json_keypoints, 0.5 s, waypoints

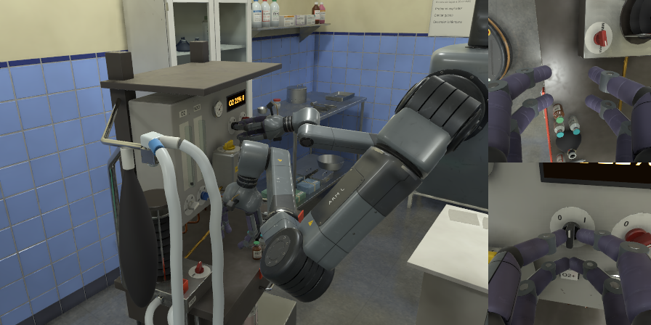R 839 -193 1182, 92 34 -21, 36 -93 6, 10, tips 22 -11 175, 22 18 176, -22 6 174, -22 -7 174. L 594 144 974, 19 9 -98, 96 18 20, 48, tips 22 34 176, 22 -34 176, -22 -33 176, -22 33 176. Camera -87 954 1605, 58 -73 -35, -79 -62 -2
{"right": {"points": [729.0, -234.1, 1206.4, 833.9, -179.5, 1180.8, 844.5, -207.3, 1182.6], "thumb": [21.9, -10.6, 174.6], "index": [22.1, 18.4, 175.5], "middle": [-22.1, 5.6, 174.2], "ring": [-22.1, -7.3, 174.2]}, "left": {"points": [571.4, 133.2, 1091.6, 627.0, 150.4, 981.3, 561.6, 138.2, 967.4], "thumb": [22.4, 33.6, 175.8], "index": [22.1, -33.6, 176.2], "middle": [-22.1, -33.3, 175.9], "ring": [-22.1, 33.2, 175.6]}}

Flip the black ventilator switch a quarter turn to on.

{"right": {"points": [726.3, -216.3, 1212.6, 834.8, -167.5, 1193.8, 837.0, -181.8, 1179.9], "thumb": [21.9, 7.4, 165.6], "index": [22.1, -16.5, 157.7], "middle": [-22.1, -23.3, 157.1], "ring": [-22.1, 21.8, 157.1]}, "left": {"points": [572.7, 134.6, 1090.8, 628.5, 151.8, 980.4, 562.5, 139.5, 966.5], "thumb": [21.9, 33.8, 175.8], "index": [22.1, -33.8, 176.1], "middle": [-22.1, -32.5, 175.6], "ring": [-22.1, 32.9, 175.6]}}
